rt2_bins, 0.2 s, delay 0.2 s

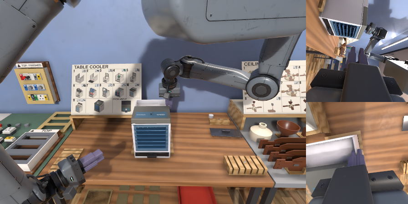R 372 -62 213, 24 -10 -97, -40 -92 0, 3. L 202 299 169, 38 -92 7, -2 7 100, 11. Base. Camera -309 277 608, 84 -32 -44, -36 -93 -3

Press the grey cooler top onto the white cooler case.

0 128 128 129 128 128 128 205 128 128 128 128 128 128 225 128 128 128
